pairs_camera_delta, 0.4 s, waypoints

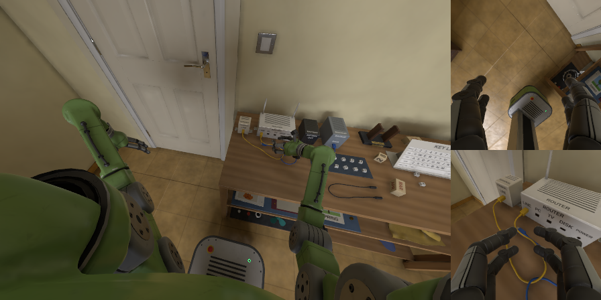R 277 -37 802, -39 -24 89, 88 -38 28, 26, tips 18 -21 146, 18 21 147, -18 21 147, -18 -21 146. L -417 27 654, 2 54 84, 85 -45 27, 126, tips 18 74 147, 18 -74 147, -18 -74 147, -18 74 147. Base. Camera 705, 0 -60 -80

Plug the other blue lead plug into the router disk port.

R: position x=-1 y=+2 z=+4 rotation rx=-0.1 ry=-0.3 rz=-0.4 grip=-1 thumb thumb_x=+0 thumb_y=+0 thumb_z=+0 index index_x=+0 index_y=+0 index_z=+0 middle middle_x=+0 middle_y=+1 middle_z=+0 ring ring_x=+0 ring_y=-1 ring_z=+0 | L: position x=+0 y=+0 z=+0 | base forward=+0 left=+0 turn_left=+0.0
